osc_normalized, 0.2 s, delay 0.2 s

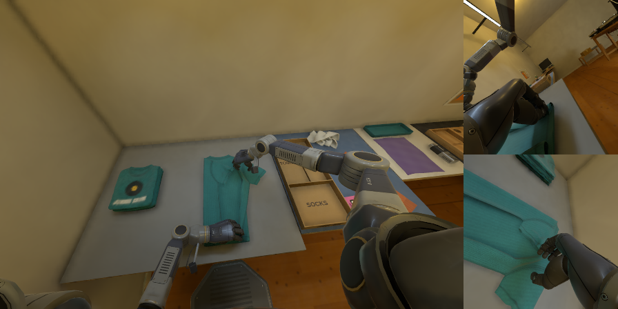R 567 -136 82, 8 -18 -98, 43 89 -13, 41, tips 15 19 125, 21 75 125, 4 75 125, -12 75 121, -27 77 110. L 261 -65 29, -1 -66 -76, 1 76 -66, 0, tips 13 -43 123, 21 -46 124, 4 -52 126, -12 -47 122, -28 -49 109. Base. Camera 110 -11 741, 65 -9 -76, -14 -99 0

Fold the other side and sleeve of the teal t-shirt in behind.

[-0.012, -0.143, -0.043, 0.077, 0.013, -0.137, 0.15, 0.000, 0.000, 0.000, 0.000, 0.000, 0.000, 0.000, 0.000, 0.000, 0.000, 0.000, 0.000, 0.000, 0.000, 0.000, 0.000, 0.000, 0.000, 0.000, 0.000, 0.000, 1.00, 0.000, 0.000, 0.000, 0.000, 0.000, 0.000, 0.000, 0.000, 0.000, 0.000, 0.000, 0.000, 0.000, 0.000, 0.000, 0.000, 0.000, 0.000]
